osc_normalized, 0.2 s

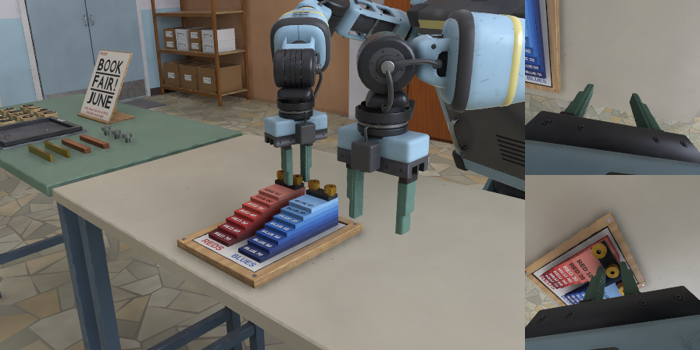R 569 2 91, 0 -1 -100, -100 -5 0, 26. L 600 311 136, 0 -1 -100, -33 94 -1, 66. Base. Camera 994 852 434, -36 -87 -33, -92 40 -5

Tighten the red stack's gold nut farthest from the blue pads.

[-0.001, 0.001, 0.054, 0.000, 0.000, 0.569, 0.52, 0.000, 0.000, 0.000, 0.000, 0.000, 0.000, -0.20, 0.000, 0.000, 0.000]
